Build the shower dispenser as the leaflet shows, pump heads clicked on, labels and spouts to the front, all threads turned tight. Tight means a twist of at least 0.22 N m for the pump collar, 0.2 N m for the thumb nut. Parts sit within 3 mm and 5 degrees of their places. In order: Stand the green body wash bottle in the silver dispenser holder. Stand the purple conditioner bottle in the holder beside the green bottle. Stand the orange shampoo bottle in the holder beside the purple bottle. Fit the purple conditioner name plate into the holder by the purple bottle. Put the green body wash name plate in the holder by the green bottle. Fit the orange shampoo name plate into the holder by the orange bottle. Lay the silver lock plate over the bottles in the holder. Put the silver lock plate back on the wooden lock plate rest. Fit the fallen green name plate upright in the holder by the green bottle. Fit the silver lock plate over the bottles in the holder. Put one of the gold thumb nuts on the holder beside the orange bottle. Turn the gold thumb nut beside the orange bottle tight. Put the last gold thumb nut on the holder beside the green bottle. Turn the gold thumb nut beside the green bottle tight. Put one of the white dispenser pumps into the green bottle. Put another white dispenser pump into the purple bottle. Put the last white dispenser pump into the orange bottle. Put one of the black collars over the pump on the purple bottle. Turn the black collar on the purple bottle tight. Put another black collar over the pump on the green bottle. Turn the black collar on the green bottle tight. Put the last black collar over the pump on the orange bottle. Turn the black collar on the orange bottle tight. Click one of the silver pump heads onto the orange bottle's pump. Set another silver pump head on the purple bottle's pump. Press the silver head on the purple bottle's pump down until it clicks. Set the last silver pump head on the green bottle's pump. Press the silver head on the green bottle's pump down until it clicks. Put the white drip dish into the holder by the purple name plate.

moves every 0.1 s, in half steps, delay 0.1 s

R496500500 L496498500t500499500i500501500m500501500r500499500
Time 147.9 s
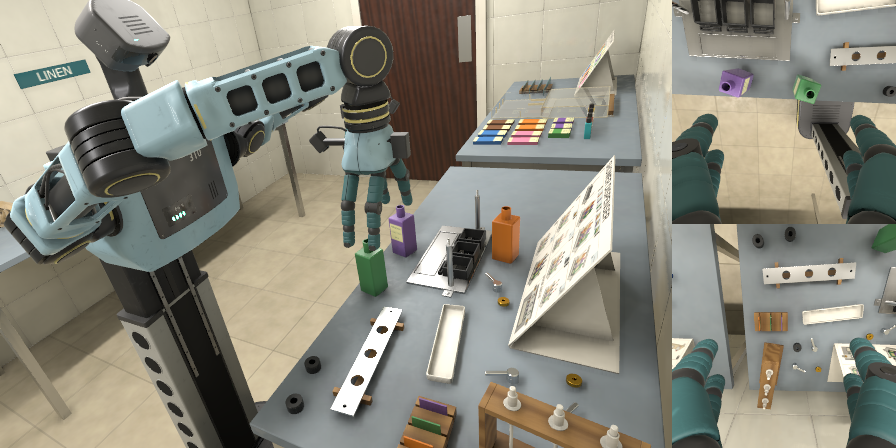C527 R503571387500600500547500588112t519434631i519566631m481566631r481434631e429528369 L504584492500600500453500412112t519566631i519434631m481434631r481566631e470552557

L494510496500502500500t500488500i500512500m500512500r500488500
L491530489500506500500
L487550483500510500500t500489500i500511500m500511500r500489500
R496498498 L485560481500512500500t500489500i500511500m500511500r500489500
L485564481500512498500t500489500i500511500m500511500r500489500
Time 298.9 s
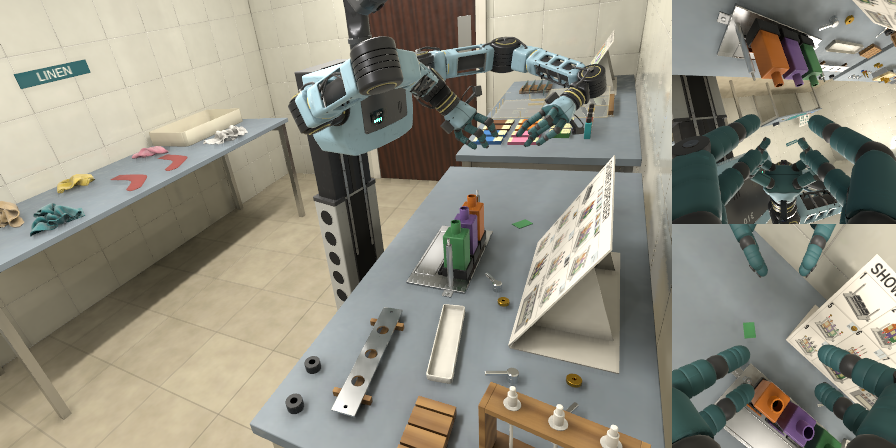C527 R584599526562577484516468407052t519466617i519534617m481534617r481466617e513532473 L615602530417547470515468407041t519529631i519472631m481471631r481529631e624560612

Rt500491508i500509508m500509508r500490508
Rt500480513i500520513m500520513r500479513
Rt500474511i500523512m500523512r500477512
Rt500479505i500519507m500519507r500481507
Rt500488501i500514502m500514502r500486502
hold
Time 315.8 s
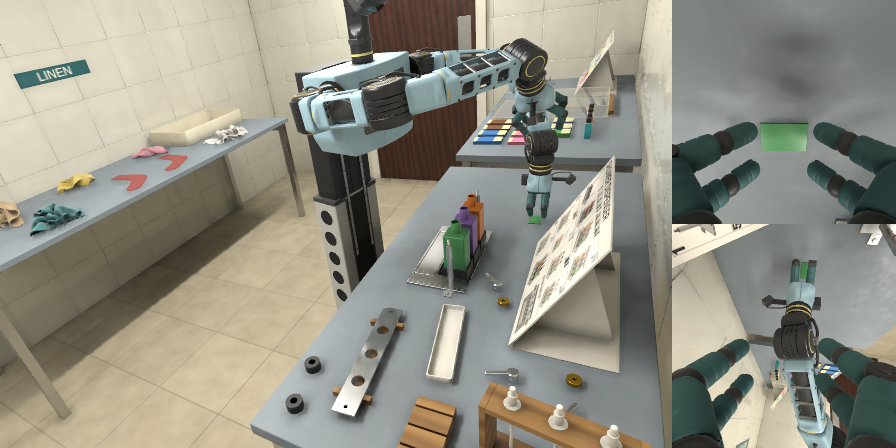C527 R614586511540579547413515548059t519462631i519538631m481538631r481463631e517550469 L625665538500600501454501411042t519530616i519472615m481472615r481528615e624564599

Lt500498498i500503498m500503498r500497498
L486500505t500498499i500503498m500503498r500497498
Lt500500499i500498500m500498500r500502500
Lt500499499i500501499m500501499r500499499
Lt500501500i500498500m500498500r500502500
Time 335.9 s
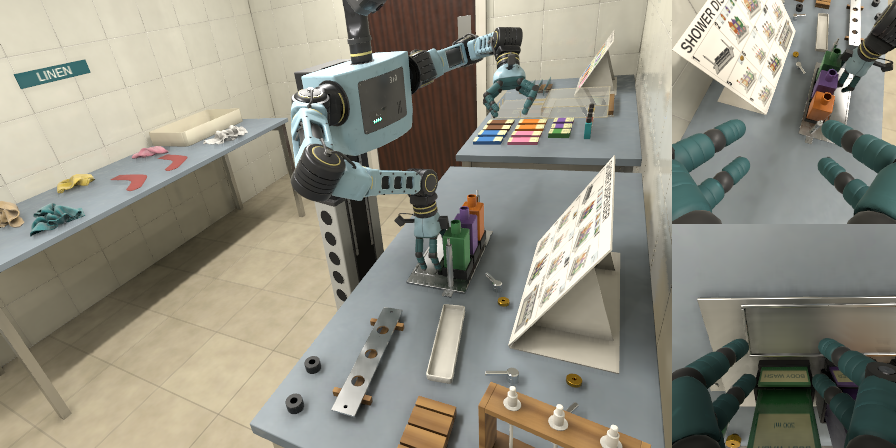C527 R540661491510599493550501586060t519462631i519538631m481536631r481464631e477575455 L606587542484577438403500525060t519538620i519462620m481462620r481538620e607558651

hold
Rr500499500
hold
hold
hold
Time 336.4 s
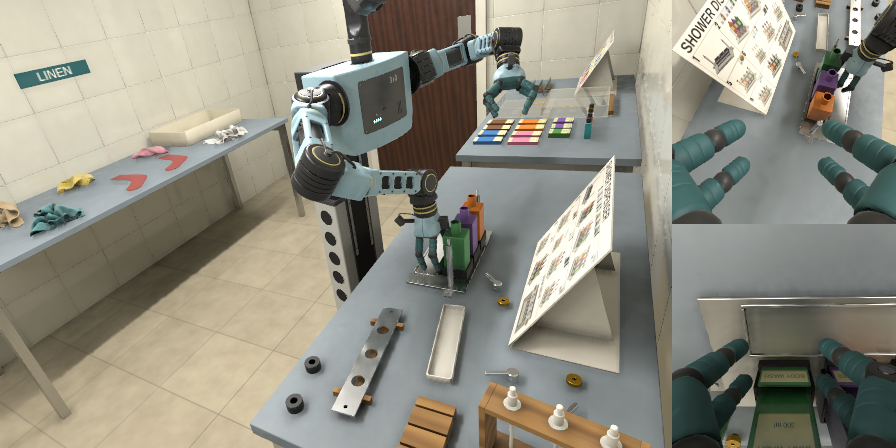C527 R540661491510599493550501586060t519462631i519538631m481538631r481462631e477575455 L606587542484577438403500525060t519538620i519462620m481462620r481538620e607558651

hold
hold
hold
Lt500503503i500498503m500497503r500503503
Lt500511508i500489508m500489508r500511508
Lt500521510i500480510m500479510r500520510
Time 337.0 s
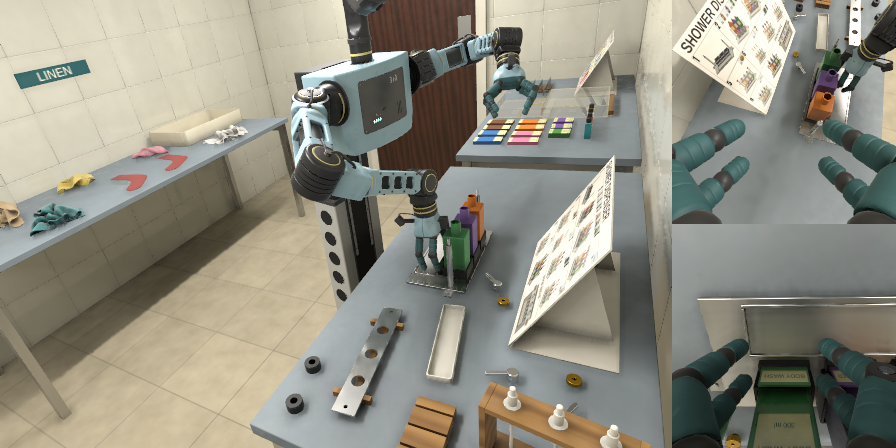C527 R540661491510599493550501586060t519462631i519538631m481539631r481461631e477575455 L606587542484577438403500525064t519540622i519460621m481460621r481540622e607558651

Lt500521508i500477508m500477508r500523508
Lt500513504
Lt500508500i500490501m500491501r500509501
hold
hold
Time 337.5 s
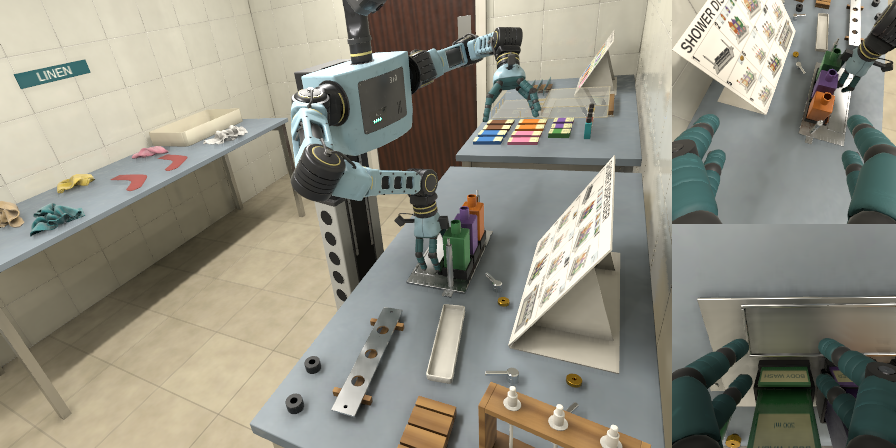C527 R540661491510599493550501586060t519462631i519538631m481539631r481461631e477575455 L606587542484577438403500525112t519565631i519435631m481435631r481565631e607558651

R490478503 Lt500501500
R482458503500496500500m500499500
R471448486500486500500
R460452461502472502500
R445462426502452504500
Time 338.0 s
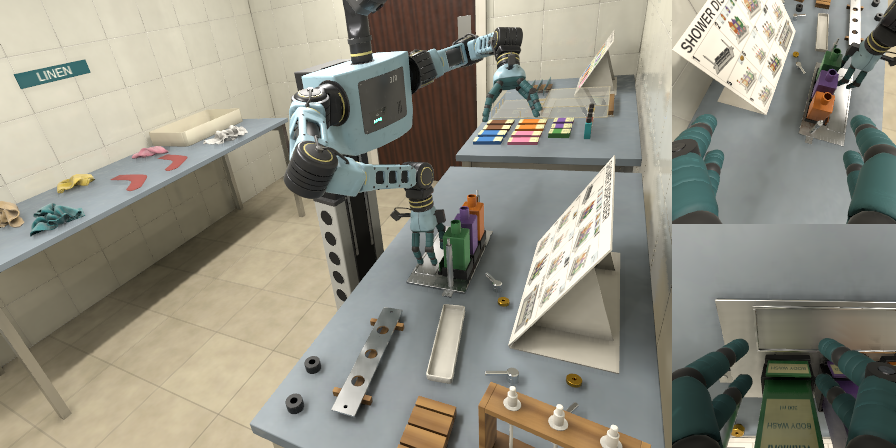C527 R537655490510599494547501588060t519462631i519538631m481538631r481461631e473573454 L606587542484577438403500525112t519566631i519433631m481434631r481566631e607558651

R430472399502434506500
R421480381502424506500e381454518
R416486374502418506500
R416490370500416506500
R414494370500414506500
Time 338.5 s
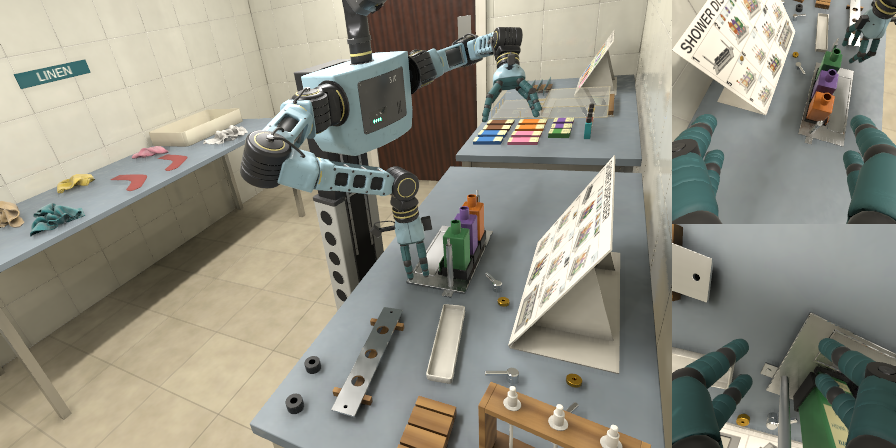C527 R523650468508600500501500600060t519462631i519538631m481538631r481461631e452564456 L606587542484577438403500525112t519566631i519433631m481434631r481566631e607558651

R414496370498414506500
R414500370498414506500
R414502370496414506500
R414504370494414506500
R414508370494414506500
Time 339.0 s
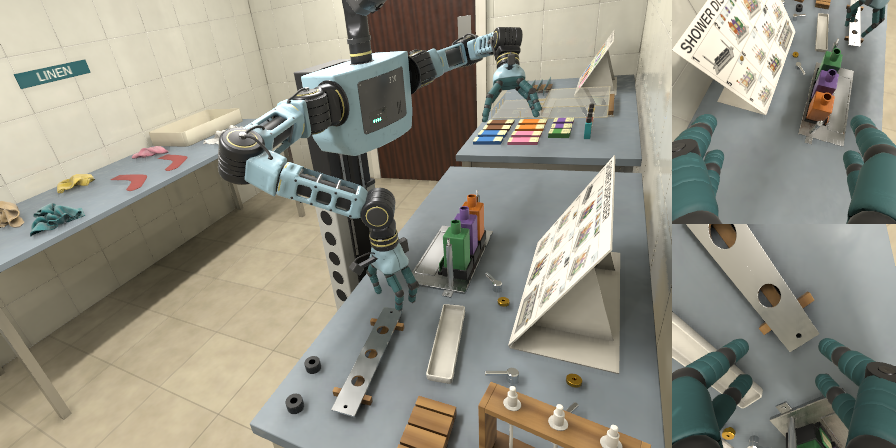C527 R506650442504600503445500584060t519462631i519538631m481538631r481461631e438562462 L606587542484577438403500525112t519566631i519433631m481434631r481566631e607558651

R416512374494416506500
R427518391494428504500
R441522414494442504500
R463518446496462504500
hold
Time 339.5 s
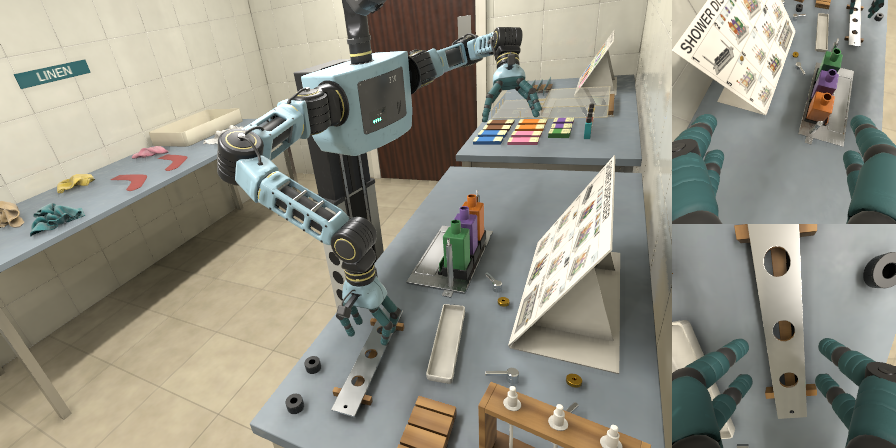C527 R491654420501600501412500547060t519462631i519538631m481538631r481461631e438563462 L606587542484577438403500525112t519566631i519433631m481434631r481566631e607558651

hold
R498500500498498500500
hold
hold
R500524500e517498489
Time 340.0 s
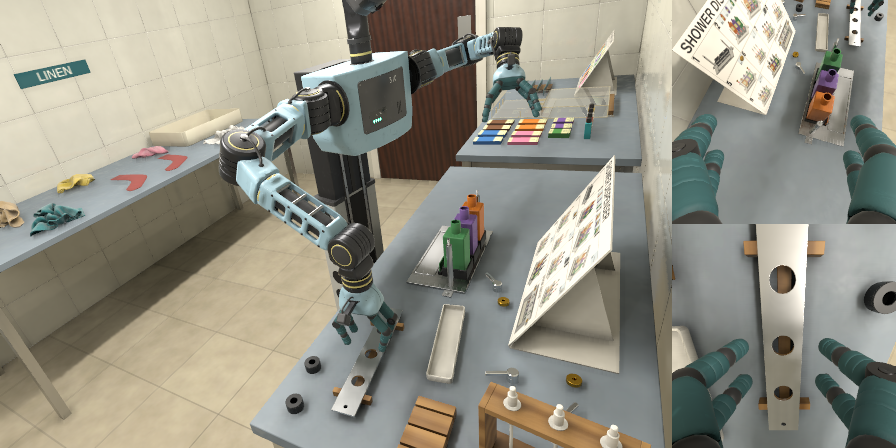C527 R490654417500600500409500542060t519462631i519538631m481538631r481461631e439563462 L606587542484577438403500525112t519566631i519433631m481434631r481566631e607558651

R502548500
R502562500 L500500502
R500560502
R500542502
hold
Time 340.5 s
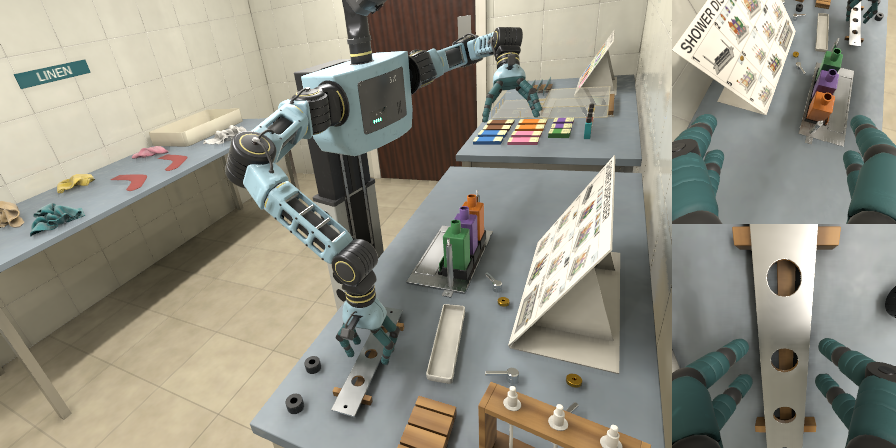C527 R490664417500600501409500542060t519462631i519538631m481538631r481461631e443564459 L606587542484577438403500525112t519566631i519433631m481434631r481566631e607558651

R498508502
Rt500506500i500494500m500495500r500506500
Rt500510500i500490500r500510500
Rt500505500i500495500m500495500r500505500
Rt500505500i500495500m500495500r500505500
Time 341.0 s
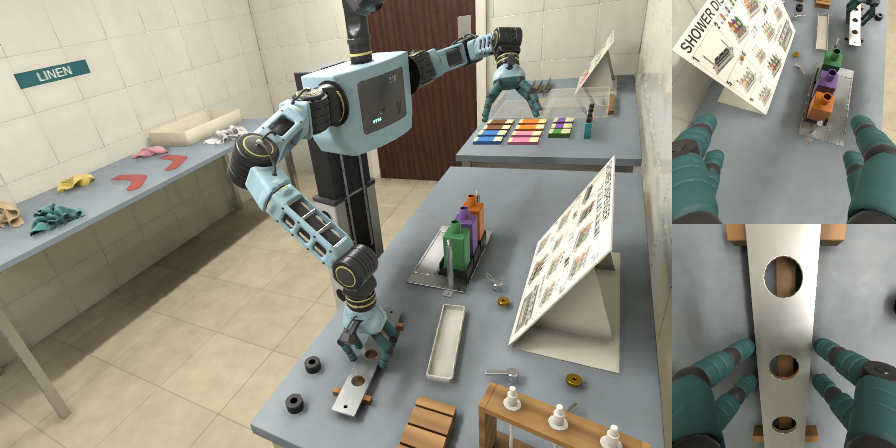C527 R490666417500600500409500542048t519468631i519532631m481534631r481467631e445565459 L606587542484577438403500525112t519566631i519433631m481434631r481566631e607558651

Ri500499500m500495500r500504500
Rt500501500i500498500m500499500r500502500
Rt500511497i500483496m500485497r500516496
Rt500521493i500468489m500470490r500530489
Rt500527490i500459482m500461483r500539483
Rt500523492i500462484m500464486r500535486
Rt500521493i500465486m500467487r500532487
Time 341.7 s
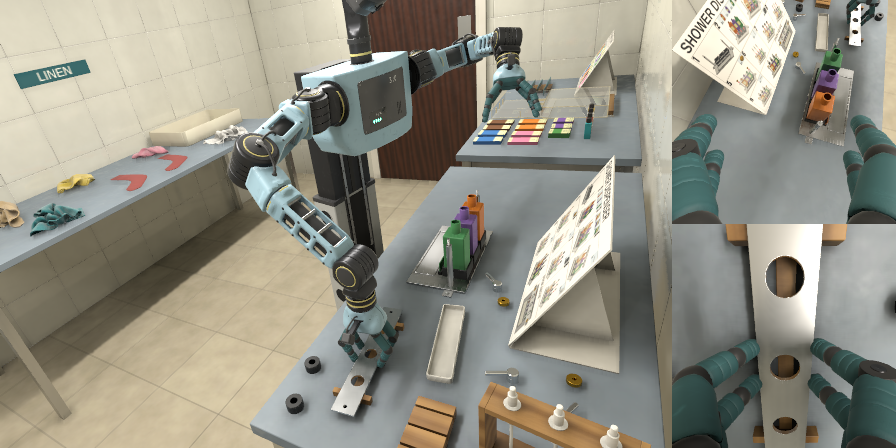C527 R490666417500600500409500542042t519472630i519530631m481530631r481472630e445565459 L606587542484577438403500525112t519566631i519433631m481434631r481566631e607558651

Rt500519494i500468488m500469489r500529489
Rt500518495i500470489m500471490r500527491
Rt500517495i500471490m500472491r500526491
Rm500473491
Rt500516496r500525492
hold
R502496504
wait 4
R502476506
R507454512
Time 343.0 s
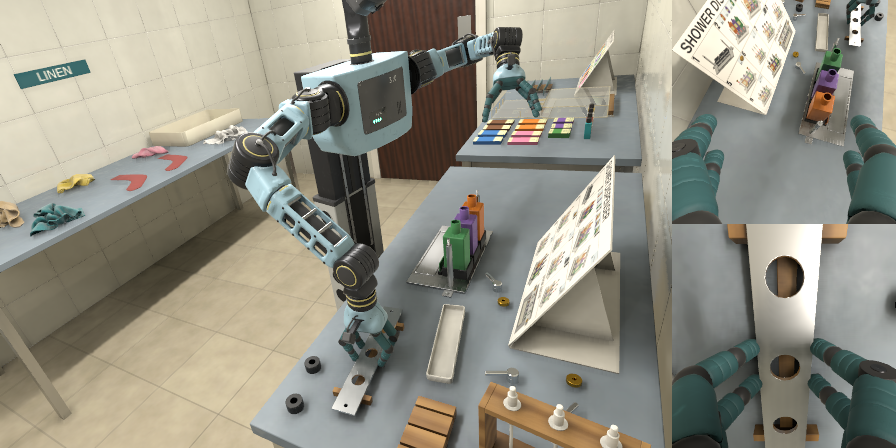C527 R490666417500600500409500542042t519472630i519530631m481530631r481472631e445565459 L606587542484577438403500525112t519566631i519433631m481434631r481566631e607558651

R524432538
R542420563500502500500
R559416586
R568420599500504500500
R573426607
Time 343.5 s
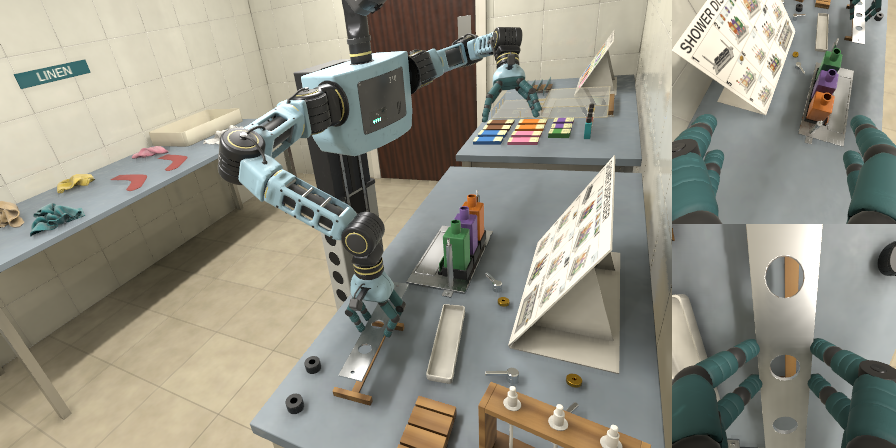C527 R497652427500600500409500542042t519472630i519530631m481530631r481472631e439562462 L606587542484577438403500525112t519566631i519433631m481434631r481566631e607558651

R577432611
R579436615502502500500
R579440617502504500500e537488478
R579444619e550484473
R579446619502504500500e564482472
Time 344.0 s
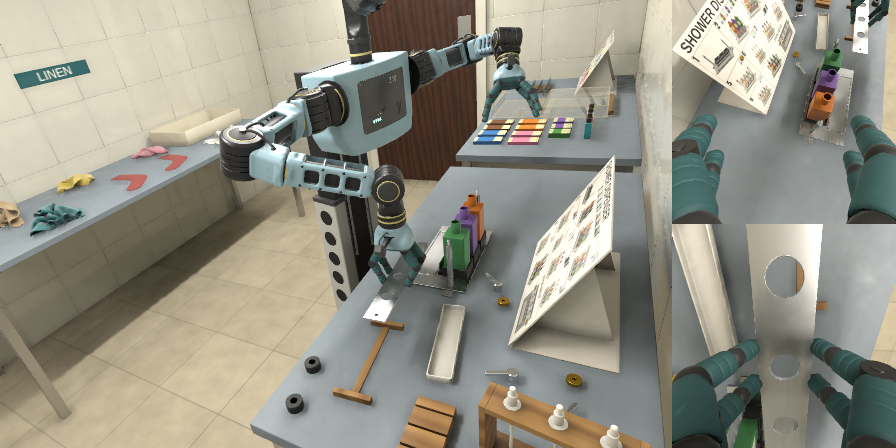C527 R513639449500600499410500545042t519472630i519530631m481530631r481472631e440561461 L606587542484577438403500525112t519566631i519433631m481434631r481566631e607558651

R579448619e576482469
R581450619502504500500e588478468
R580452621e604476471 Le502500498
R582456621e616476475
R582460623502502500500e625478482
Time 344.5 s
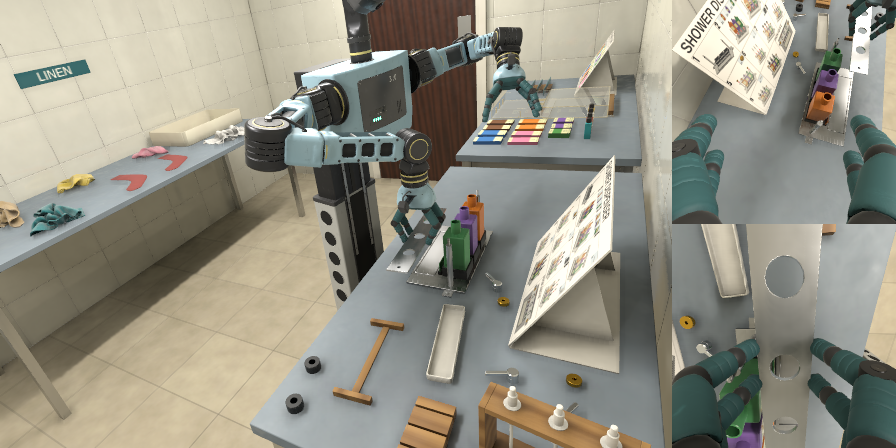C527 R529629473500600499412500547042t519472630i519530631m481530631r481472631e455556455 L606587542484577438403500525112t519566631i519433631m481434631r481566631e607558651

R582462623502504500500e635476493
R582470625
R580480623502504498500
R569496607
R555512586
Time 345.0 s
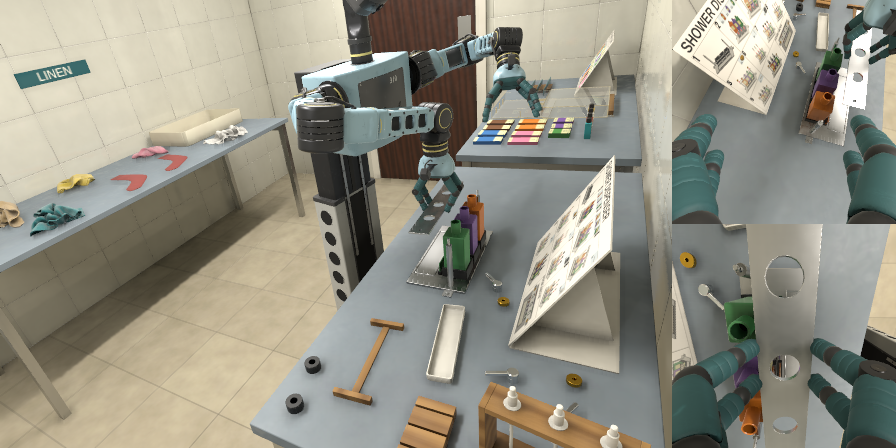C527 R546623496500600499413500549042t519472630i519530631m481530631r481472631e482552453 L606587542484577438403500525112t519566631i519433631m481434631r481566631e607559651

R535516556502502498500
hold
hold
hold
hold
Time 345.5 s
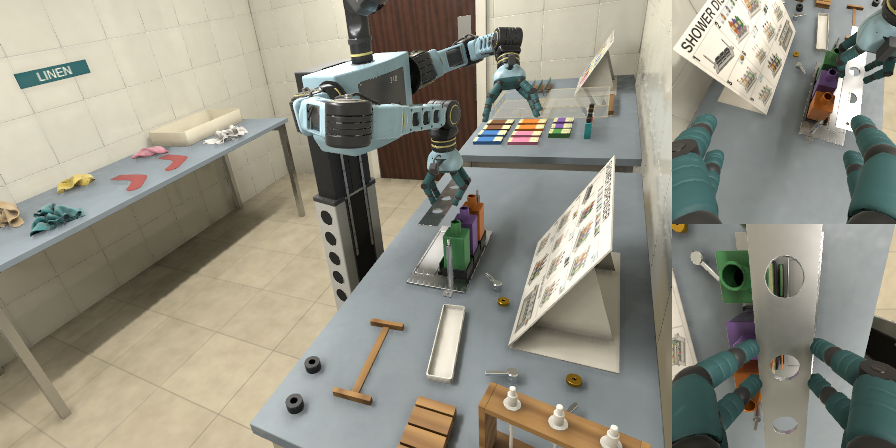C527 R552625505500600500413500550042t519472630i519530631m481530631r481472631e496553457 L606587542484577438403500525112t519566631i519433631m481434631r481566631e607559651

hold
hold
hold
R496500500
R494500498
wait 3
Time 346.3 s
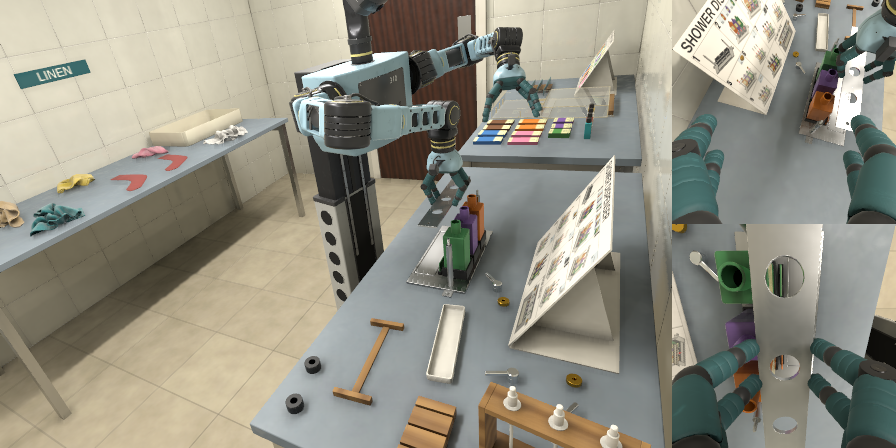C527 R552625505500600500413500550042t519472630i519530631m481530631r481472631e495554456 L606587542484577438403500525112t519566631i519433631m481434631r481566631e607559651

hold
R517502489500500502500
R537506478
R552508467
R554510465502500500500
R540512474
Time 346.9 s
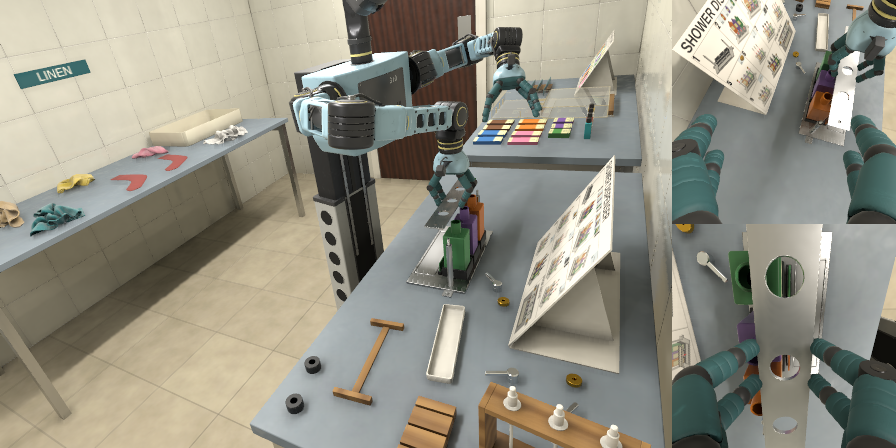C527 R557626502499600500413499550042t519472630i519530631m481530631r481472631e498554457 L606587542484577438403500525112t519566631i519433631m481434631r481566631e607559651

R521516487
R506516496
R498514500
R496512500
R496512500
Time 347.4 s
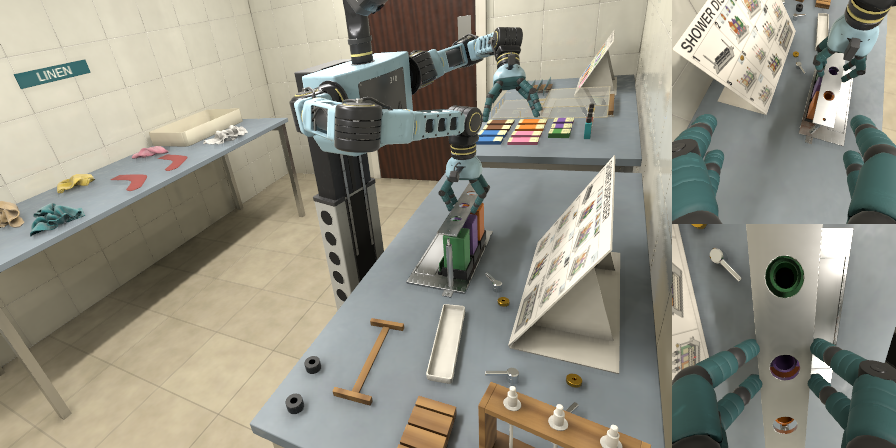C527 R562629499499600501413499550042t519472630i519530631m481530631r481472631e500557458 L606587542484577438403500525112t519566631i519433631m481434631r481566631e607559651

hold
hold
hold
hold
R498502500
R498508500
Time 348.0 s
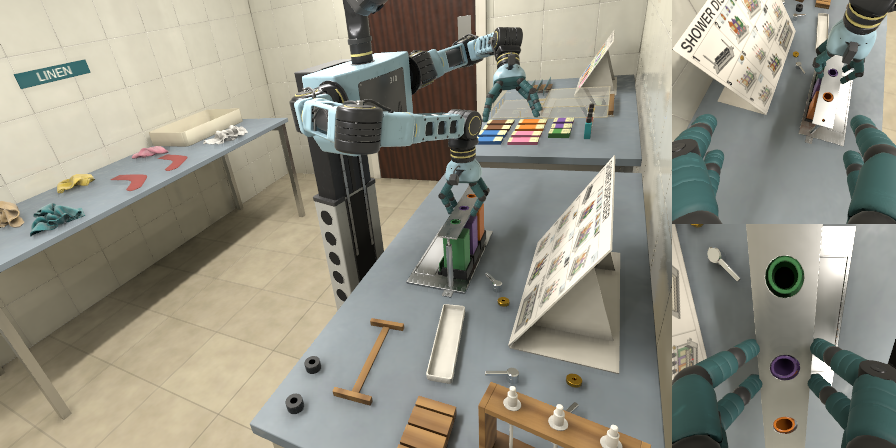C527 R562631499499600501413499550042t519472630i519530631m481530631r481472631e500557458 L606587542484577438403500525112t519566631i519433631m481434631r481566631e607559651

R498510500
R498510500
R498510500
R496508500
R496506500
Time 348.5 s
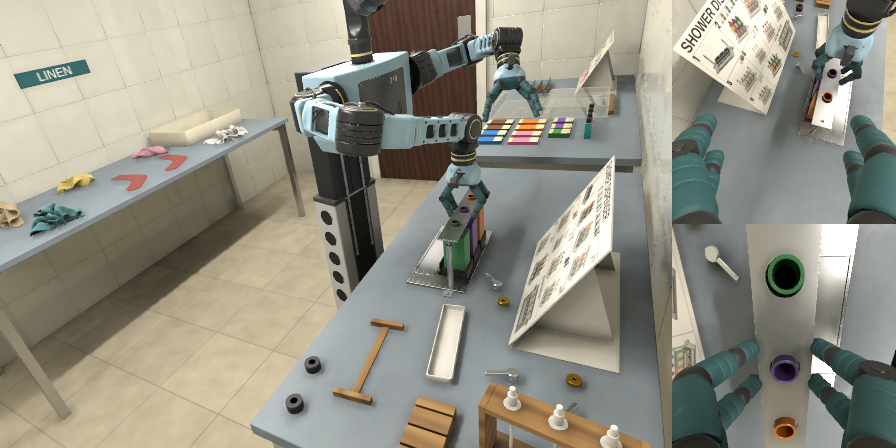C527 R562633499499600501413499550042t519472630i519530631m481530631r481472631e500558458 L606587542484577438403500525112t519566631i519433631m481434631r481566631e607559651

hold
hold
hold
R498504500
R498510500
R498514502
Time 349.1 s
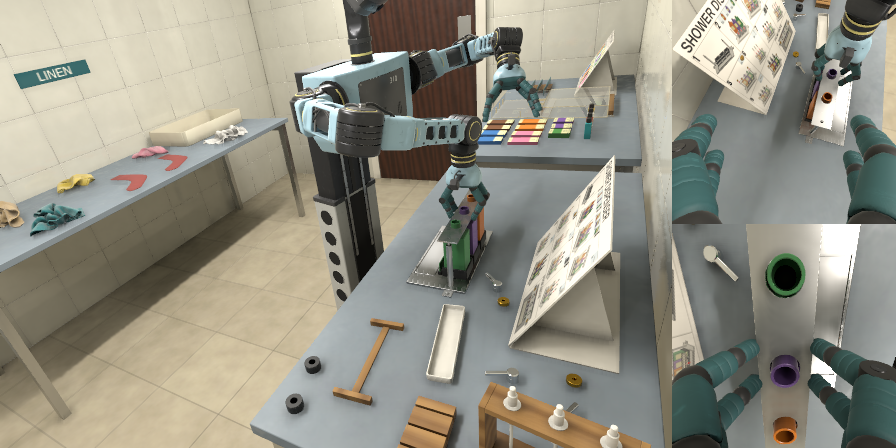C527 R562635499499600501413499550042t519472630i519530631m481530631r481472631e500559458 L606587542484577438403500525112t519566631i519433631m481434631r481566631e607559651

R498514502
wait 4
R498502500t500508498i500485496m500486496r500513497
Rt500501500i500501500m500499500r500499500
Rt500498500i500502500m500502500r500498500
Rt500496500i500504500m500504500r500496500
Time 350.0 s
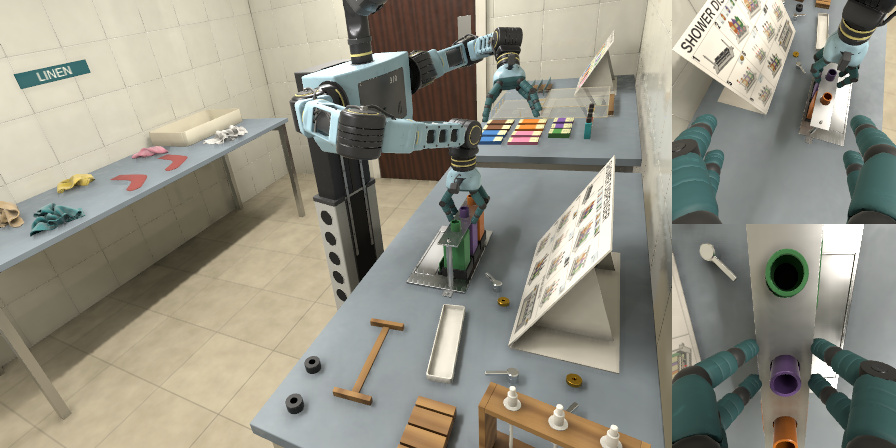C527 R562637499499600501413499550044t519471630i519531631m481531631r481471631e501560459 L606587542484577438403500525112t519566631i519433631m481434631r481566631e607559651

Rt500493500i500506500m500506500r500493500
Rt500492500i500506500m500507500r500492500
Rt500495500i500503500m500503500r500495500
Rr500498500
hold
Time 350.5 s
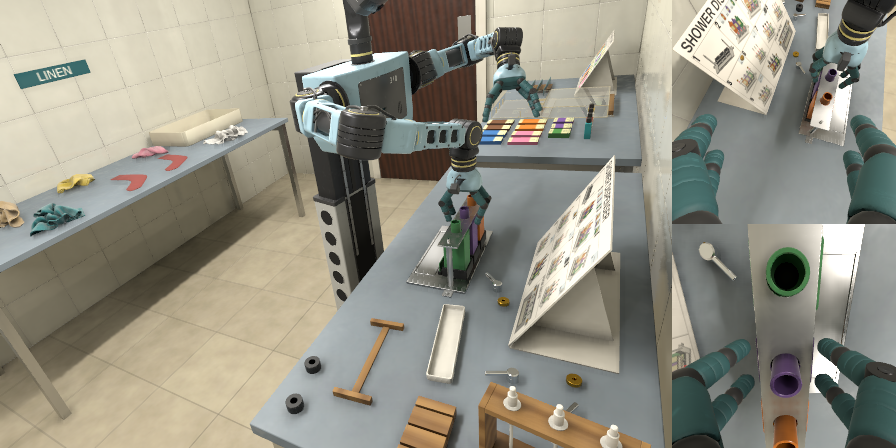C527 R562637499499600501413499550059t519462630i519537631m481538631r481463631e501560459 L606587542484577438403500525112t519566631i519433631m481434631r481566631e607559651

hold
R496476500 L509496515520506493500
R496452500t500506500i500494500m500494500r500506500 L522494531543510487500
R499430492500492500500t500503500i500496500m500495500r500505500 L539490553570518478500
R499424478500480500500t500512499i500482497m500482497r500518497e484458495 L550486567586520471500e551438415
R501434446500452500500t500505500i500495500m500495500r500505500 L550484567588520470500
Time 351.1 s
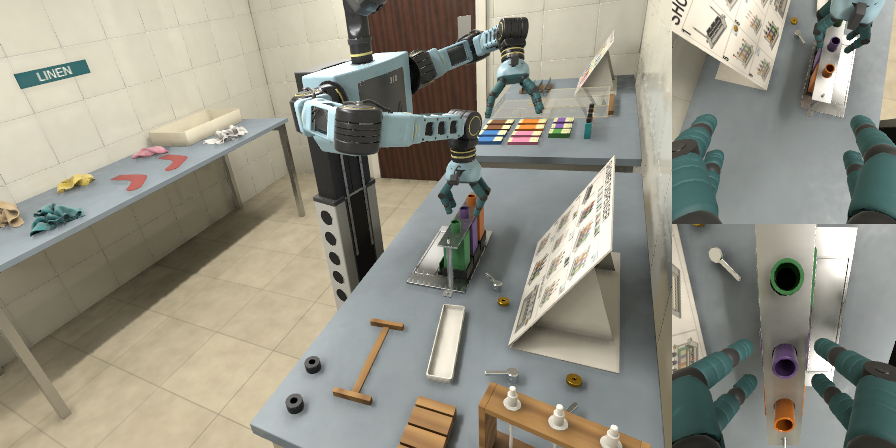C527 R562630499499600501412499548051t519466630i519533631m481533631r481467631e500558458 L611587548487590459405500531112t519566631i519433631m481434631r481566631e611556646

R501452416500422500500t500504501i500496501m500496501r500504501 L542484559578518469500
R505480390500398500500t500505499i500493499m500493499r500507499 L526488540554512477500
R506504376498384500500t500515496i500476493m500477493r500523493
R506528370498378498500t500505499i500492498m500492498r500508498
R504548368498376498500t500496502i500508502m500508502r500492502 L500498504
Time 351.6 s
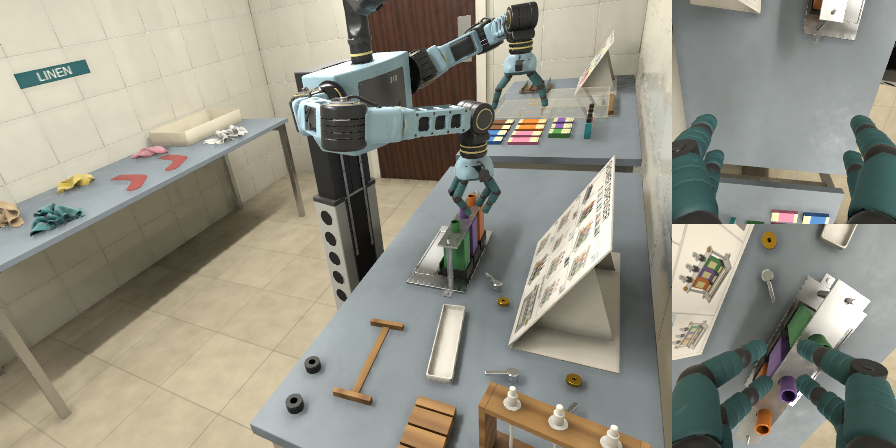C527 R564623480499600501400499490017t519481628i519514628m481514628r481486627e493554456 L618585558499600499409500540112t519566631i519433631m481434631r481566631e617547633

R504572370498378498500
R504592376498386498500
R503614392498400498500
R502628412498418498500t500499500
R500628440498442498500
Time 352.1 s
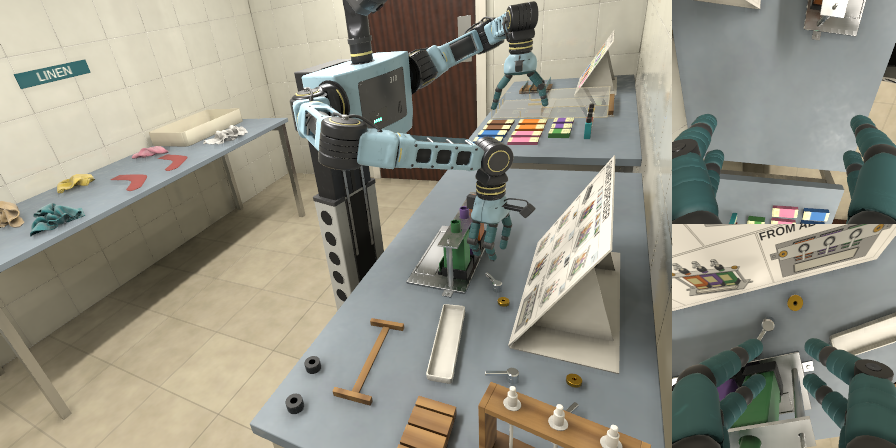C527 R565640455500600501436500423036t519474631i519526631m481526631r481474631e491562455 L618585558500600500409500540112t519566631i519433631m481434631r481566631e618546633

R498614466498464498500
R497578484
hold
R498518500
hold
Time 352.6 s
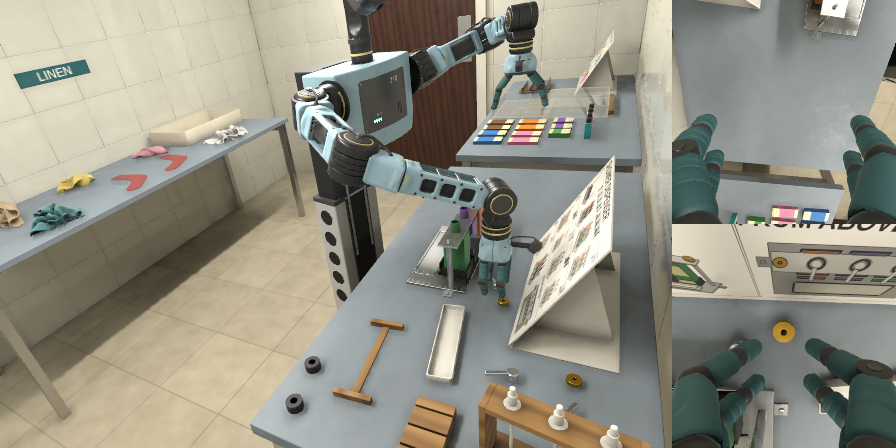C527 R566657449500600501454501411037t519473631i519526631m481526631r481474631e495572458 L618585558500600500409500540112t519566631i519433631m481434631r481566631e618546633

R498502502498500500500
hold
hold
hold
R498520502e514506505
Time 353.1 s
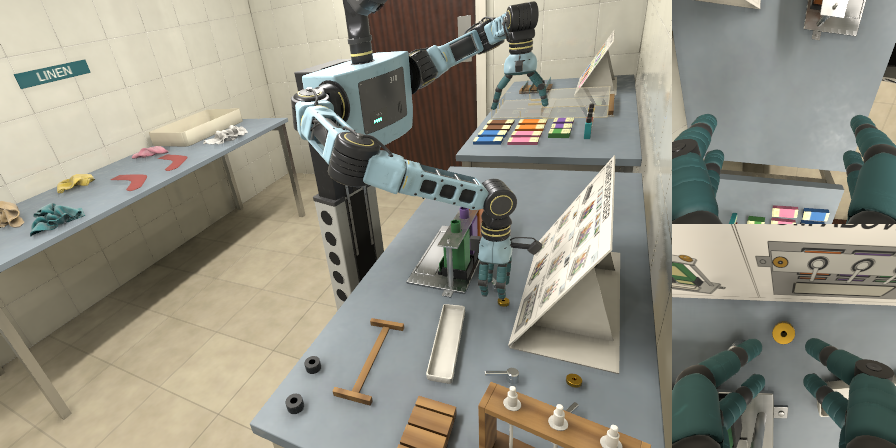C527 R566658449500600500454500411037t519473631i519526631m481526631r481474631e495572458 L618585558500600500409500540112t519566631i519433631m481434631r481566631e618546633

R498540502
R498552502
R498550500
R498536502
hold
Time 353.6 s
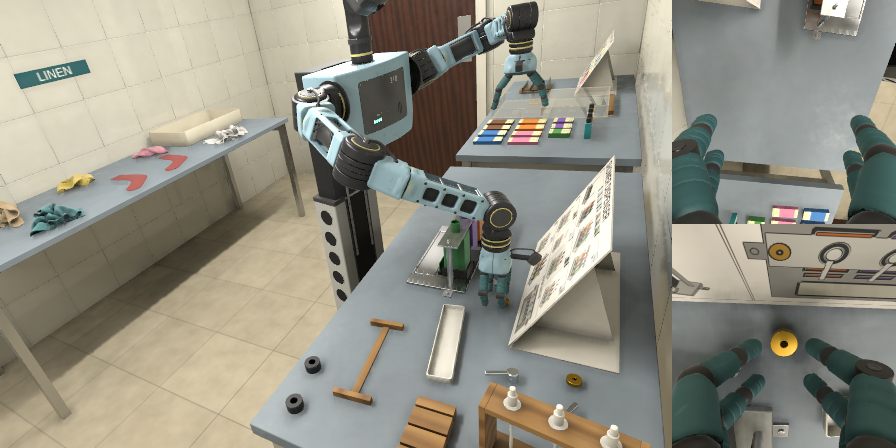C527 R566666449500600500454500411037t519473631i519526631m481526631r481474631e498575459 L618585558500600500409500540112t519566631i519433631m481434631r481566631e618546633

hold
R498500500t500505500i500495500m500494500r500505500
Rm500490500r500510500
Rt500505500i500495500m500495500r500504500
Rt500505500i500495500m500495500r500504500
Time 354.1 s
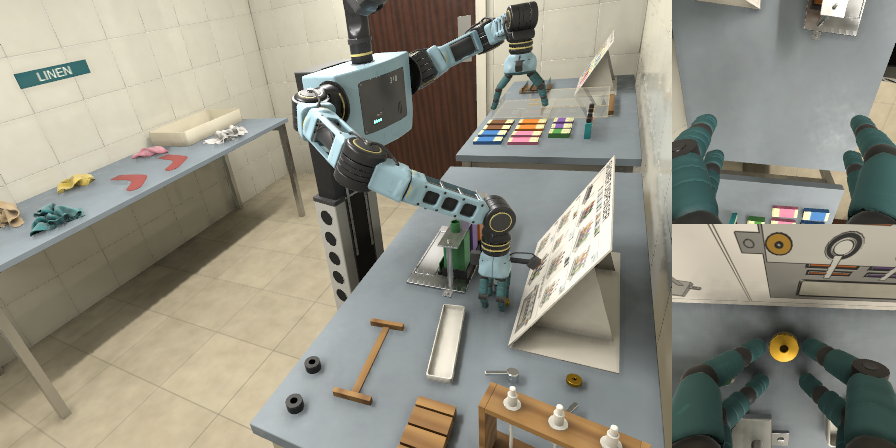C527 R566667449500600500454500411029t519478631i519523631m481520631r481480631e498576460 L618585558500600500409500540112t519566631i519433631m481434631r481566631e618546633

Rt500505500i500495500m500497500r500503500
Rt500504498i500494498m500494498r500506498
Rt500514494i500478491m500478491r500522491
Rt500524488i500464479m500465479r500535480
Rt500526486i500461474m500467477r500533477
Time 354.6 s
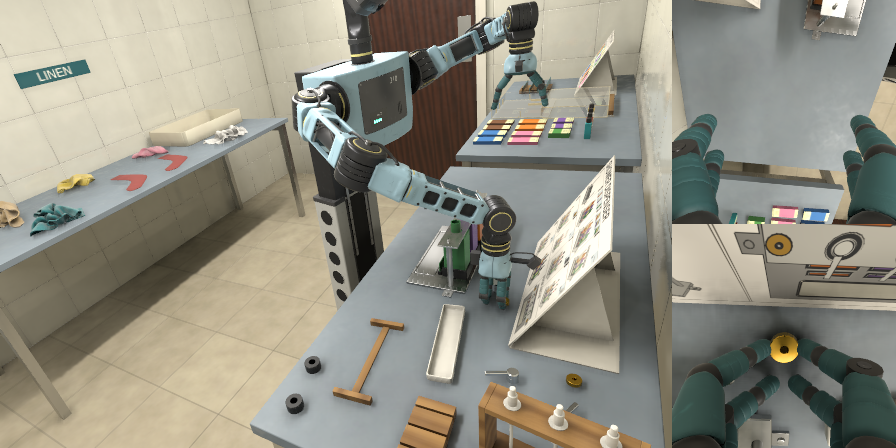C527 R566667449500600500454500411018t519483630i519517630m481506627r481493627e498576460 L618585558500600500409500540112t519566631i519433631m481434631r481566631e618546633

Rt500524488i500462477m500475483r500525484
Rt500522490i500465480m500478486r500522486
Rt500520491i500467482m500480488r500520488
Rt500519492i500469483m500482489r500518489
Rt500518493i500470485m500483490r500517491
Rt500517494i500472486m500484491r500516492
R498486502t500516494i500473487m500485492r500514492
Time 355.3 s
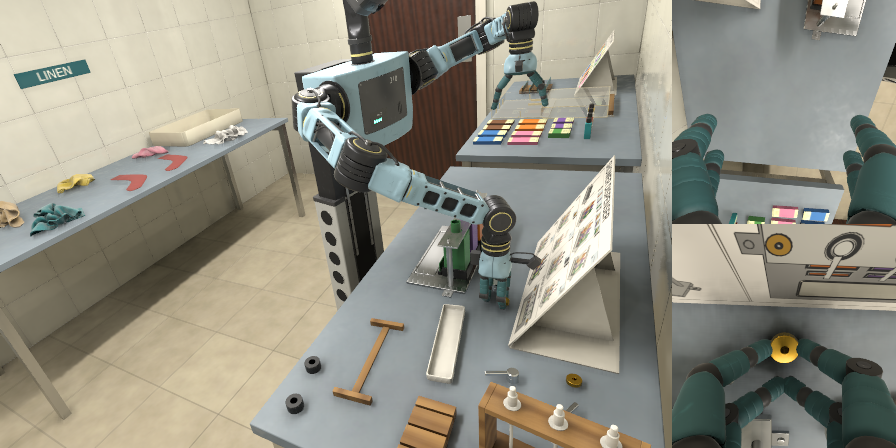C527 R566667449500600500454500411017t519484629i519517630m481505626r481495626e498576460 L618585558500600500409500540112t519566631i519433631m481434631r481566631e618546633

R498466502t500515494i500474488m500487493r500513493
R498436506500498500500t500514495i500477490m500489494r500511494
R497406516t500512496i500479491m500491496r500509496
R500384532500496500500t500511496i500480492m500492496r500508496
R501374550i500481493m500493497r500506497
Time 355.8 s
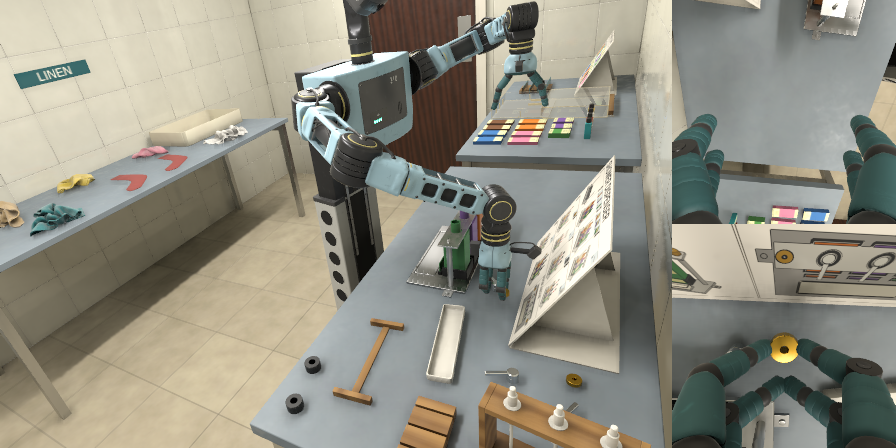C527 R566659450500600500455500411018t519483630i519517630m481506627r481494627e496572458 L618585558500600500409500540112t519566631i519433631m481434631r481566631e618546633

R504378570502494500500t500510497i500483493m500494497r500505497
R506386591502492502500t500509497i500484494m500495498r500505498
R505400607502490502500m500496498r500504498
R506414619500488502500t500508498i500485495r500503499
R508428629500488500500i500486495m500497499e533460512
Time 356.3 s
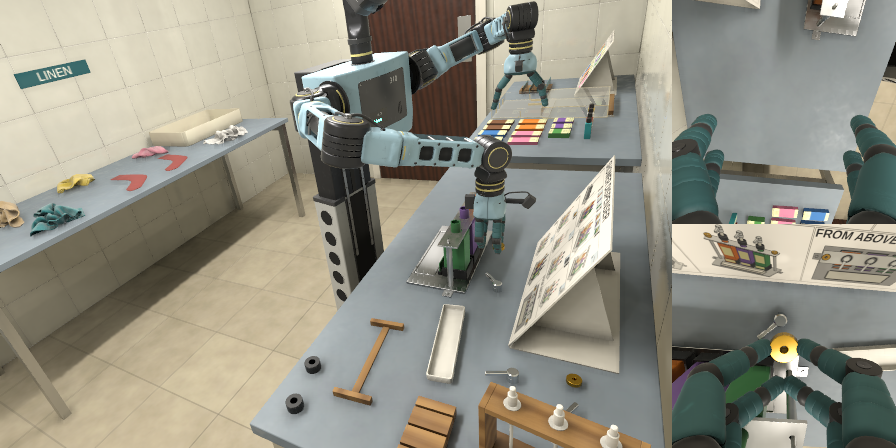C527 R567636464500600500458500409019t519483630i519518631m481506627r481494627e493561456 L618585558500600500409500540112t519566631i519433631m481434631r481566631e618546633

R507442635502488500500i500487495m500498499r500502499e543466517
R507454641502488502500t500507498i500489496m500499500r500501500e551472521
R509464643502486502500t500505498i500491497m500501500r500499500e562486528
R509472647502486500500t500504499i500492498m500502501r500498501e566490532
R509482647502486500500i500494498m500503501r500497501
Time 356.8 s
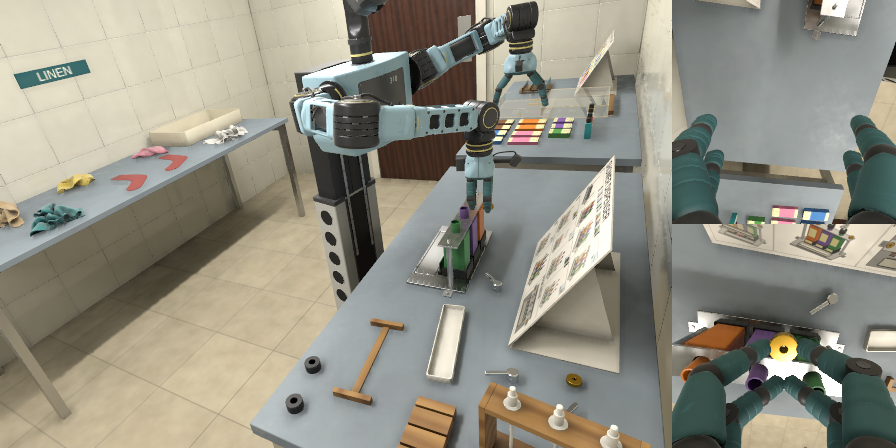C527 R569624491500600499466499406019t519482631i519517631m481507628r481493628e501554459 L618585558500600500409500540112t519566631i519433631m481434631r481566631e618546633

R509490647502486500500i500492497m500501500r500499500
R509498647500486500500t500505498
R507508637500488500500
R505518617502490500500t500506498i500491497m500498500r500501500
R503522584502492498500t500509497i500487495m500495498r500505498
